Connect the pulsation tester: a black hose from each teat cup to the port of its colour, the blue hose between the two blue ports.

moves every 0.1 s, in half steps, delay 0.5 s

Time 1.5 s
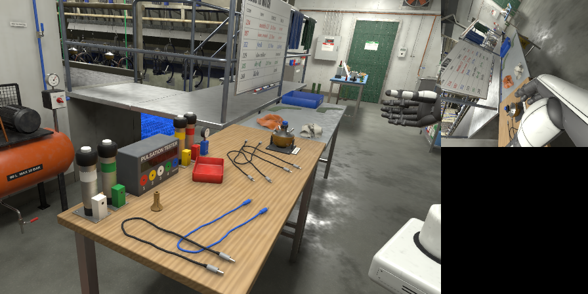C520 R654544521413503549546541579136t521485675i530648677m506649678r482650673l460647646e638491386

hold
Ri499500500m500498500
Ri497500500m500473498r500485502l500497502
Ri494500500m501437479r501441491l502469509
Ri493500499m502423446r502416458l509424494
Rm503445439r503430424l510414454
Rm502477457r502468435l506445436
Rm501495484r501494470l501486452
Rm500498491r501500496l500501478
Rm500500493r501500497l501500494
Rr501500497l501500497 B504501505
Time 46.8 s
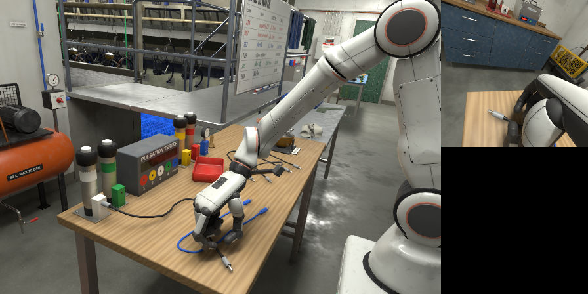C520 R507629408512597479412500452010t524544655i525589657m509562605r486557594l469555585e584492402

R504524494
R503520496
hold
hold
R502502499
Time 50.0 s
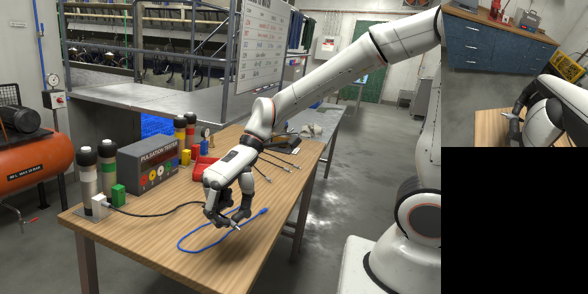C520 R511607401511597479413499452000t524552654i527579656m509564589r486560580l469560572e601487389

R482418545508536494500
R479402553511548495500
R476394559511556495500
R473402567511560499500
R469416576512562501500
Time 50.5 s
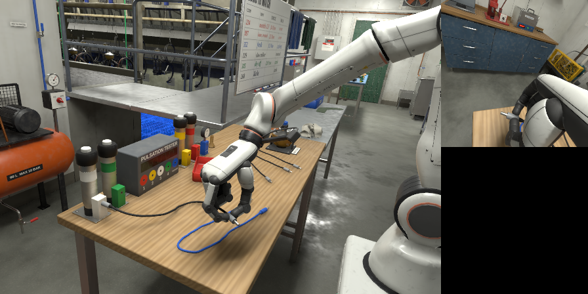C520 R510603403511597479411501455000t523552654i526579656m509564589r485561579l469560572e603486389

R462432586513562503500
R458450595512562505500
R455470603510562506500
R453486608507562505500
R452506609503562505500
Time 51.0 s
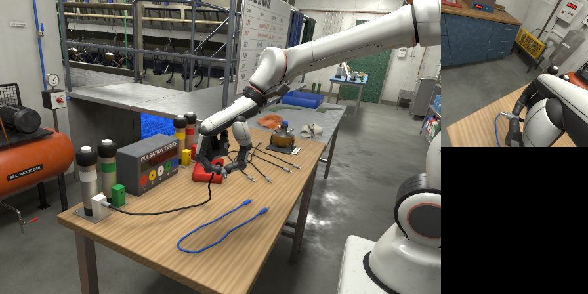C520 R504579418507598482400507499000t523552654i526579656m509564589r485561579l469560572e615486381

R454522606500562504500
R458542599497564504500
R460558589494562501500
R466574575493562499500
R474584560492562497500
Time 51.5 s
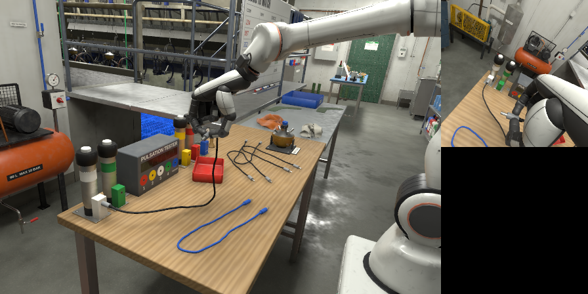C520 R492567444496599488416503554000t523552654i526579656m509564589r485561579l469560572e611486383

R480588546492562497500
R486590538493562499500
R487588531496562500500
R487590531497562499500
R487592531502562499500
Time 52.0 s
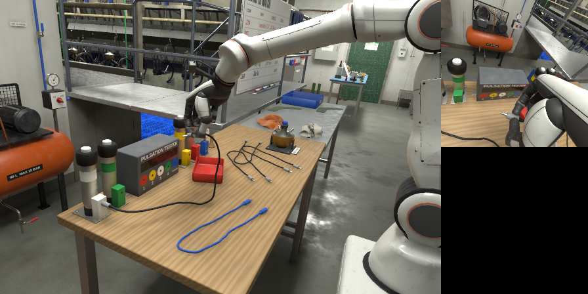C520 R480579469487598485460508591000t523552654i526579656m509564589r485561579l469560572e591489396

R484594530504560500500
R470584533505546502500
R458570537507532501500t507527484i505476484
R458540532504516500500
R465516520503504501500
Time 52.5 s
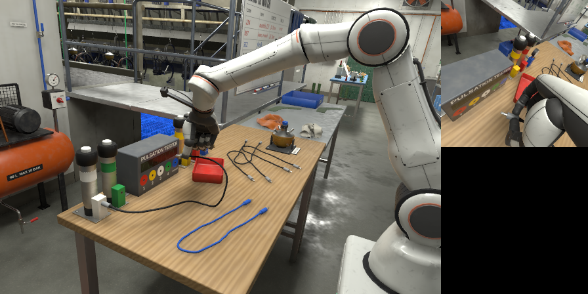C520 R475602480480597487516516597000t523552654i526579656m509564589r485561579l469560572e571498407

R482502509
hold
R500498500
Rt505523487i504478487m500500499r500501499
Rt504519490i503482490m500501497r500502497l500501498
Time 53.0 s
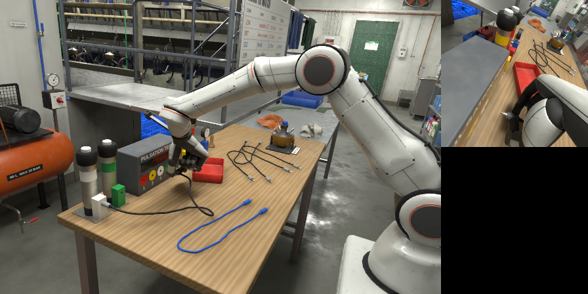C520 R466622490477597499551513585000t525552654i527579656m509564589r485561579l469560572e552515415

Rt504515492i502486492
Rt503512494i502489494m500501499
Rm500500501r499500500l501500501
hold
Rm500499502r500500501l501499501
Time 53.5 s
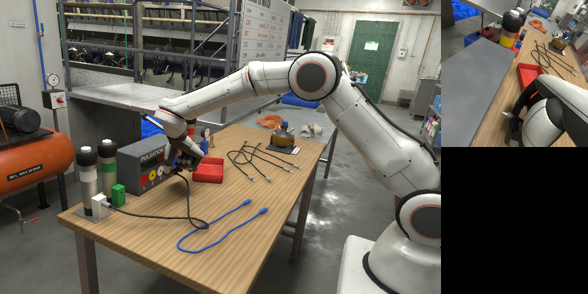C520 R463622492477597500551512585000t525552654i527579656m509564589r485561579l469560572e550517416

hold
hold
R498498501500496500500
R495498503500492500500
R494500505500492500500
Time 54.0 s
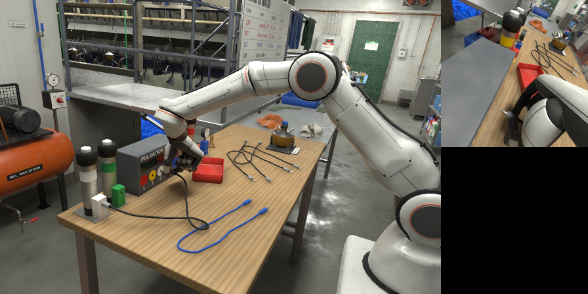C520 R463623492476597500551512585000t526552654i526579656m509565587r485562578l468560571e550517416

R492502506500492500500
R489502505500492500500
R489500505500494500500
R491498504
R494498505
R496498502
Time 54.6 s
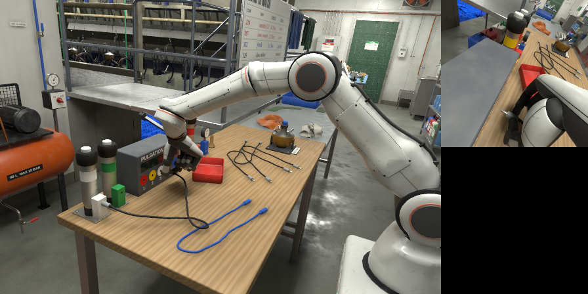C520 R462623492477597499547512587000t526552654i526579656m509564588r486562578l468560571e550517416

R496498502501498502500
R498498501t501512495r500500501l501500501
R499498503
Rt502515493i503485492
Rt502518491i503483490
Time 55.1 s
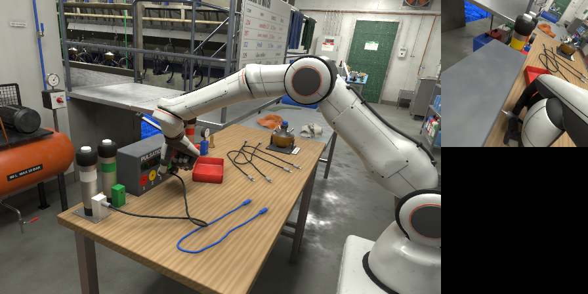C520 R459623494477597498544512589000t526552654i526579656m509564588r486562578l468560571e548520417

Rt503521489i504480488
R497496499t504523487i503477485
Rt505525485i500476483
Rt507527484i504475483
R504498500
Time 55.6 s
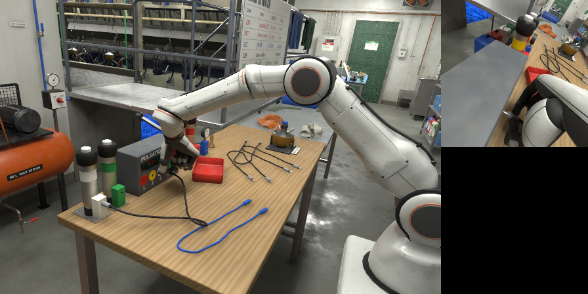C520 R458623494477597498543512590000t525552654i526579656m509564588r486562579l469560572e548520418

R508498498i505475484
R507496496t506525486i505476485
R503492496t504521488i504480488m500500499r499501498l500500499
R499494498t503517491i503484491m500501497r499501497l500501498
R498496501t503513493i502487493
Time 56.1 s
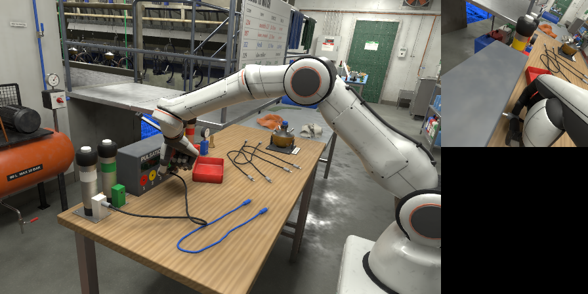C520 R458623494476597498543512590000t523552654i527579656m509564588r486562579l469560572e548520417

R498498501t503511494i502489494m500500499r500500499
R498498501t503512494m500499502r500500501l501499501
R498498501
R498498501500500500500t503515493i503486493m500500502r500500501
Rt503518491i503484490l501499501
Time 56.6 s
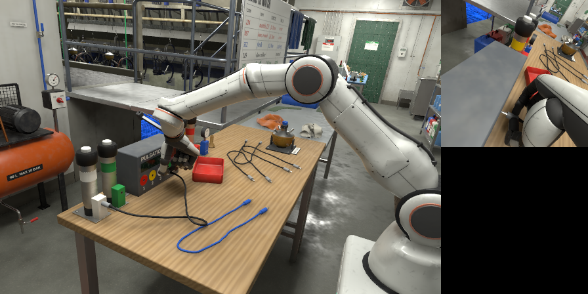C520 R458623494476597498543512590000t525552654i526579656m509565587r485562578l468560571e549519417

Rt503521489i503481488m500500501
Rt504523487i504478486
Rt505527485i505476484
R502498499i505475484
R505498497t505528484i506474483
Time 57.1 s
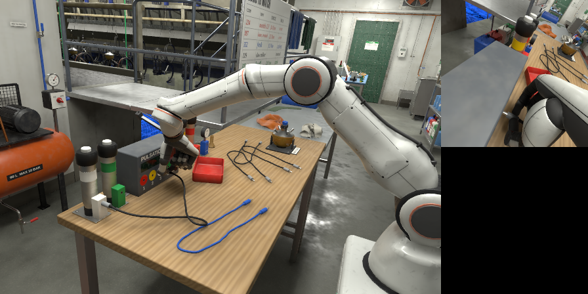C520 R458623494477597498543512589000t525551654i527579656m509564588r486562578l468560571e548520417

R508500498t505527485i506474484
R507504501t504523488i505478487m500500499l500501500
R504504503t504520490i504481489m500501497r499501498l500501498
R499502503t503516493i503485492l500501498
R497498504t502513494i502488494m500500499l500500499
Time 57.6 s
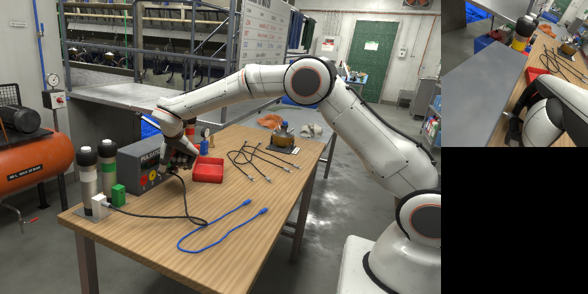C520 R458623494476597498543512589000t525552653i526579656m509564589r486562579l469559572e548520417

R498498501m500500501r500500501l501500501
R498498501i503487493m500499502
Rt503517492i503484491r500499501l501499502
Rt504520490i504481489m500499502
Rt505523488i505479487
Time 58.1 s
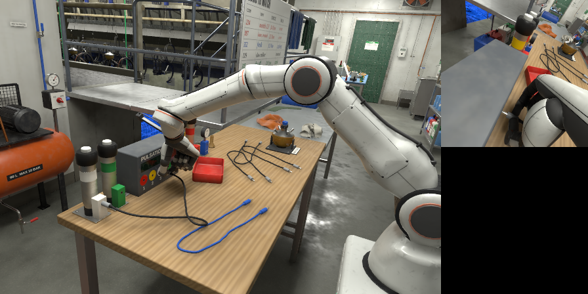C520 R458624494477597498543512589000t525552654i526579656m509565586r485562577l468560570e548520418

R500498500t505526485i505475484
R505498497t505528484i506474482
R513496494
R518496491t504526485i505476484
R519494488t504522488i504479487m500501498r500501498l501501499
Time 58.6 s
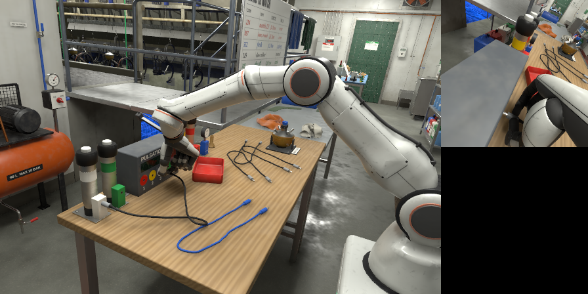C520 R458624494477597498543512589000t524552654i526579657m509564588r485561579l468559572e548520418

R514496493t503517491i503483490m500501497l500501498
R507498496t502513494i502487493r500502498
R504498498499500498500t502513494m500501500r500501500l501500500
R502498499m500500501r500500501l501500501
hold
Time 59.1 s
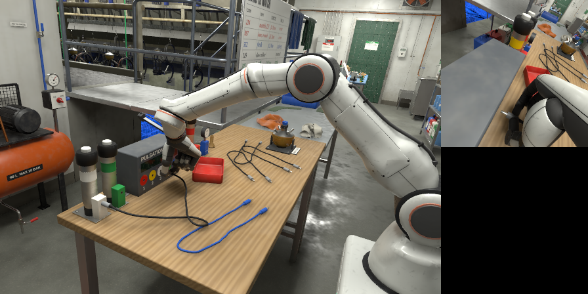C520 R460623493476597498543512589000t525552654i526579657m509564589r485561579l468559572e549518417

hold
Ri502488493m500499501r500499501l501499501
hold
hold
R498498501500504500500
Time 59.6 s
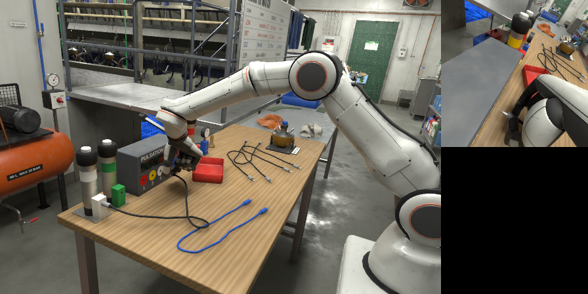C520 R461623492477597498543512589000t525552654i526579657m509565587r486562578l468560571e550517416

R495500503500506500500
R491502504502506499500t503515492i503486492m500500501
R491502504502506499500t503518490i504483490
R491500504t503521489i504481488
R493498504t503523487i505478486
R495498503
R496496502t503519491i504483490m500501498r499501498l500501499
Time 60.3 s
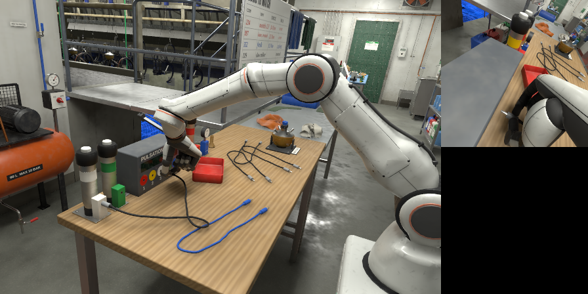C520 R460623493477597498546512588000t525552654i526579657m509564588r486561579l468559572e549518417

R498496501t502514493i503487493
R500496500m500500499r500501499
R499494498t502513493i503488493m500500501l501500501
R499492498t502516492i502485491r500500501
R499490498t502519490i502482489m500500501l501499501
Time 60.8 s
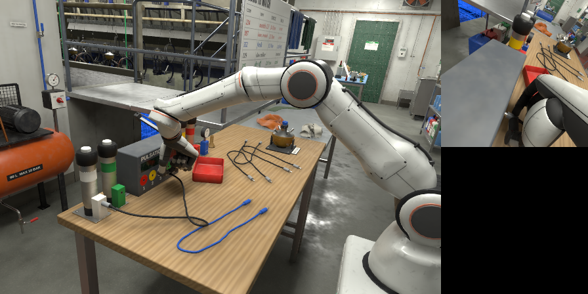C520 R458624494478597499548511587000t525552654i526578657m509564589r486561579l468559572e547522418

R499490498t503522488i504479487
Rt503524486i505477485
R501494502t503527484i505475483
R501498502t504528483i506474482
R501500502
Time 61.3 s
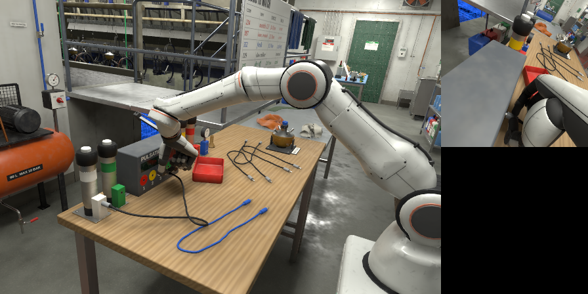C520 R458623494478597499548511587000t526552654i526579657m509565588r486562579l468560572e547522418

R501500502501500502500
R504500503
R503500501
Rt503525485i505476484
R500498500t503522488i505479487m500500499r500500499
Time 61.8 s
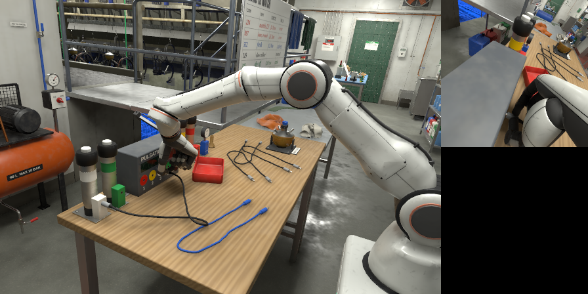C520 R457623494478597499548511587000t525552654i526579657m509564588r486562579l468559572e547522418

R499496498t502518491i503483490l501501499
Rt502513493i503487493
Rt502515492i502484491
Rt502518490i499480487m500500501l500500501
Rt503521488i502478486
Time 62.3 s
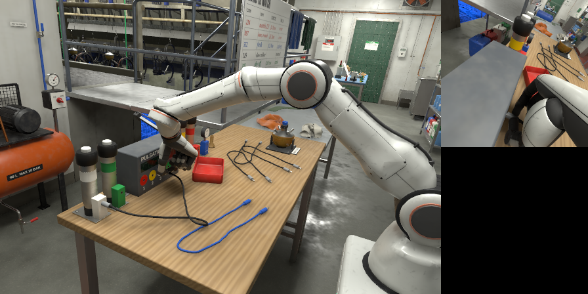C520 R457623495477597500548511587000t525552654i526578657m509564588r486562579l468559572e547522418

Rt504524486i503476483r500500501l501499501
Rt505528483i506473481
R510498497t504525485i505476484
R517498494t505528483i506473482
R522500491t505527484i506474483
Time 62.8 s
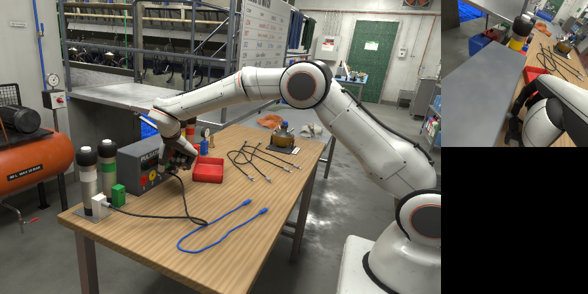C520 R457623495477597500548512587000t525553654i527579657m509564588r486562578l468560571e546522418

R522500491t504523487i504478486m500500499r499501498l500501499
Rt504519490i504482489m500501497r499501497l500501498
R505498497t503514492i503485491l500501498
Rt503513493i503487493m500500499r500500499
Rt502513493m500499502r500500501l501500501
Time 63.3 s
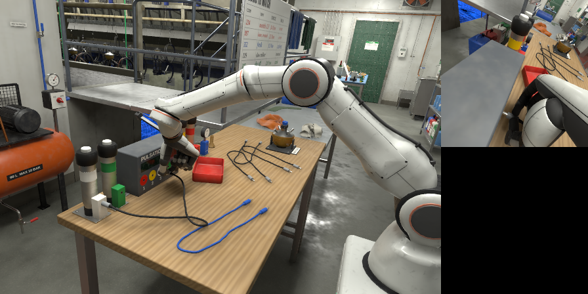C520 R459623494477597500548511587000t525553654i526579657m509564588r486562579l469559572e547521417

hold
hold
R494502505497502499500
R487504511497504499500
R489504510t502515492i501486491m500500501r500499501l501499501
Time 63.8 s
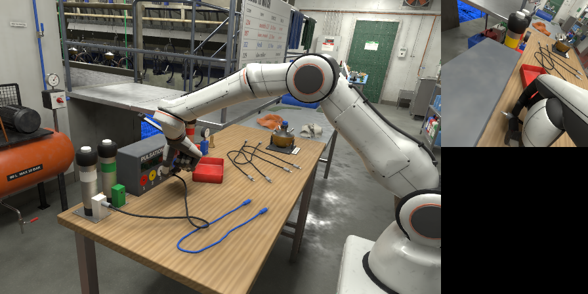C520 R461623493477597500548511587000t525552655i527579657m509565586r485562577l468560570e549518416

R493500504t503518491i502483490
R495496503t503520489i503481488
R496496502t503517491i503484491m500500499r500501499
R498496501t502513493i502488493
R499494498r500500499
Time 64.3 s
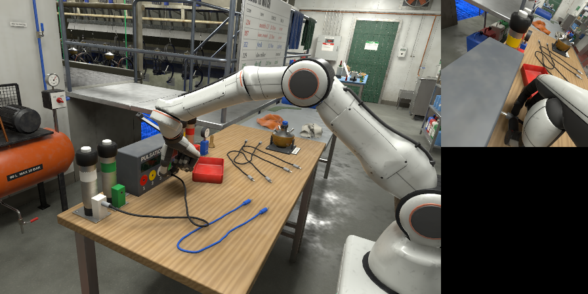C520 R459624494478597499549512586000t525552655i528579657m509564588r486562578l468560571e547521418

R499494498t503516491i503485491m500500501
R499494498t504519490i504482490
R500494500t504522488i505480487
R500492500t504525486i505477485
Rt505527484i506475483
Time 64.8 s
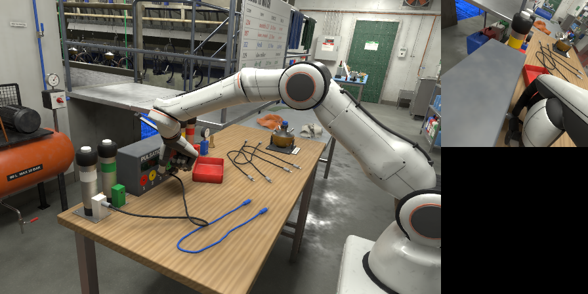C520 R458624495478597499549512586000t525552654i526579657m509564588r486562579l469559572e546523418

R503498501
R504500503t504523487i505479487m500500499r499501499l500501499
R504502503t504519490i504482490m500501497r499501497l500501498
R504502503t503515492i503486492
R504504503t503516491i503485491m500500499r500500499l501500500
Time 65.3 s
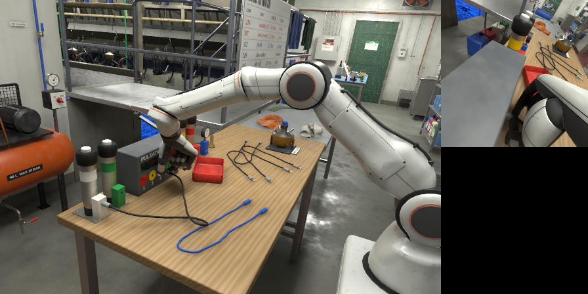C520 R457623494477597499549512586000t525552654i526579657m509564589r486561579l469559572e546523418

R503502501t504519490i504483490m500499502r500500501
Rt504522488i504480488r500500502l501499502
R500498500t505525486i505478486
R500498500t505527484i506475483m500500501
R500498500t505528483i506474482
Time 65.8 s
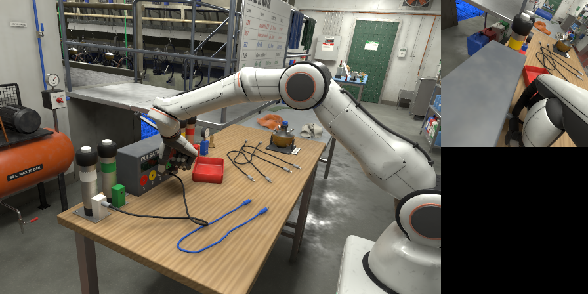C520 R458623495477597499549512586000t524552654i526578657m509565586r485562577l468560570e546523418

hold
hold
Rt505526485i506476484
R499496503t504522488i504480487m500500499r500500499l501501499
R496494504t504518490i504483490m500501498r500501498l500501498
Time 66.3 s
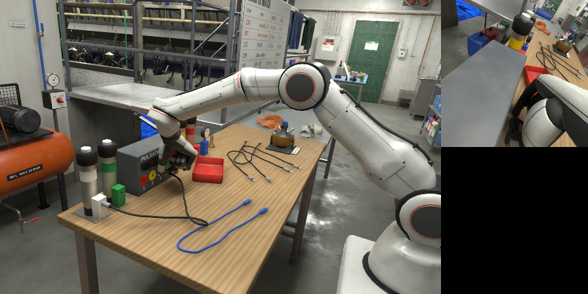C520 R457624495477597499549512586000t525552654i526578657m509564588r485562579l468559572e546523418

R490494507t503517491i503484491r500500499l500501499
R486496507t504520489i504481488m500500501l501500501
R484496508t505523487i505479486r500499501
R485496505t506526485i506476484l501499501
R482494504t507528484i506474482
R479494506t506527484i506473481
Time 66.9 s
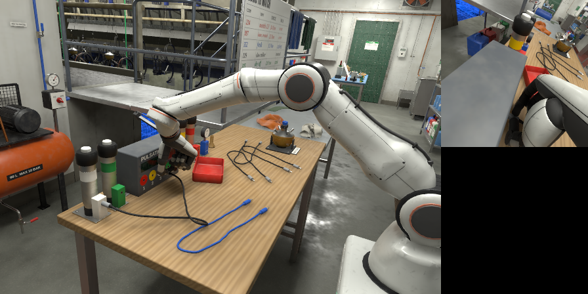C520 R457623495478597499549512586000t524552654i526578657m509564588r486562578l468560571e546524418

R477494507t506527484
R476494505
R478492504
R479492504
hold
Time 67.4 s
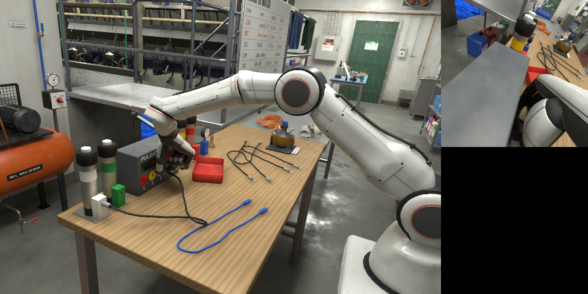C520 R455623496478598499550512586000t522553654i526579657m509564588r486561579l468560572e544527419

hold
hold
hold
R493494499t504514493i503485491
R502496499t500499500i500499500
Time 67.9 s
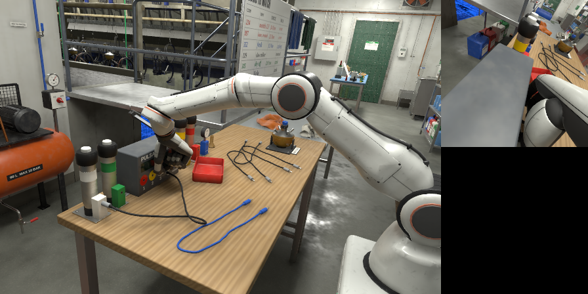C520 R453624497478597499550512586000t520553654i526579657m509564588r486561579l468559572e542529420

R504498498500500500500i500501500
Rt500498500i500502500
Rt500498500i500502500
R503496496t500497500i500502500
R513484494t502493500i499509499m500498506r500498505l501498505
R525472492501498497500t503495501i499509499m500499508l501498504
